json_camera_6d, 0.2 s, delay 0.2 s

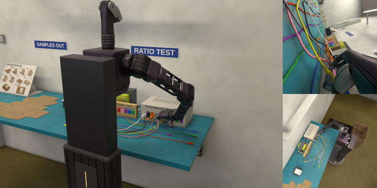R 139 185 1717, -5 56 83, -84 -48 27, 1, tips 15 29 90, 16 49 92, 5 38 53, -9 36 47, -18 35 43. Base. Camera 724, 0 -95 -30
{"arm": {"position": [0.139, 0.185, 1.717], "rotation": [-0.547, 0.680, -0.489, -0.836, -0.476, 0.274], "gripper": 0.001, "thumb": [0.015, 0.029, 0.090], "index": [0.016, 0.049, 0.092], "middle": [0.005, 0.038, 0.053], "ring": [-0.009, 0.036, 0.047], "little": [-0.018, 0.035, 0.043]}, "base": [0.000, 0.000, 0.000]}

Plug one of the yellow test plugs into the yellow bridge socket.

{"arm": {"position": [0.145, 0.186, 1.726], "rotation": [-0.482, 0.716, -0.505, -0.873, -0.343, 0.347], "gripper": 0.000, "thumb": [0.016, 0.035, 0.088], "index": [0.016, 0.043, 0.089], "middle": [0.005, 0.037, 0.053], "ring": [-0.009, 0.036, 0.047], "little": [-0.018, 0.034, 0.043]}, "base": [0.000, 0.000, 0.000]}
